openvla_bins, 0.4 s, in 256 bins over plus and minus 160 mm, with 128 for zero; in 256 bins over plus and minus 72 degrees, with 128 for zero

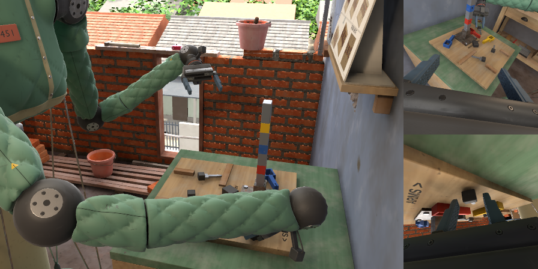R 139 248 920, -39 45 81, -82 23 -52, 45. L 12 -170 1335, 30 74 -61, -95 14 -29, 110. Camera 652, 1 -91 -42

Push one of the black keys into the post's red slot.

126 132 132 128 128 128 104 128 128 128 128 128 128 255
